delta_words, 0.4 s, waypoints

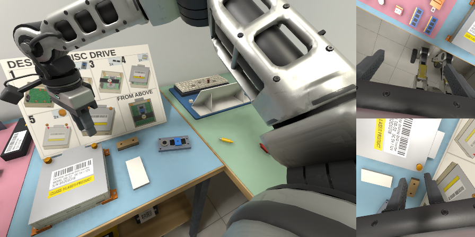R -243 268 302, 0 100 0, -84 0 55, 32. L -407 138 5, 0 100 0, 77 0 64, 110. Head -40 38. Camera 394, 0 62 79, 100 0 0

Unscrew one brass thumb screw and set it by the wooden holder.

R left 5 down 19 away 9 cw 30 L right 0 tipaway 0 E501500
